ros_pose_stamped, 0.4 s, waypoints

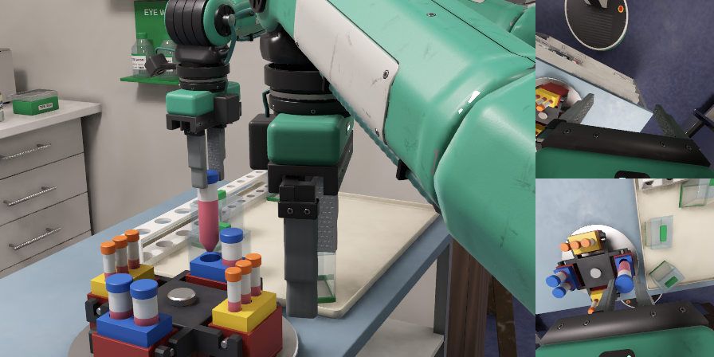R 583 -89 1076, 0 -1 -100, -31 -95 1, 31. L 379 328 1133, 0 0 -100, 0 100 0, 110. Base. Camera 306 843 1354, 20 -94 -28, -98 -20 -2
right_pose: {position: {x: 0.5835, y: -0.0888, z: 1.0758}, orientation: {x: 0.988, y: -0.156, z: 0.000, w: 0.005}}
right_gripper: {position: 0.0306}
left_pose: {position: {x: 0.3788, y: 0.3283, z: 1.1327}, orientation: {x: 0.000, y: -1.000, z: 0.000, w: 0.001}}
left_gripper: {position: 0.1100}
base: {forward: 0.0000, left: 0.0000, turn_left: 0.000}

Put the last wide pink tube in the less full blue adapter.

right_pose: {position: {x: 0.5839, y: -0.0860, z: 1.0551}, orientation: {x: 0.988, y: -0.156, z: -0.005, w: 0.001}}
right_gripper: {position: 0.0206}
left_pose: {position: {x: 0.3788, y: 0.3280, z: 1.1328}, orientation: {x: 0.000, y: -1.000, z: 0.000, w: 0.001}}
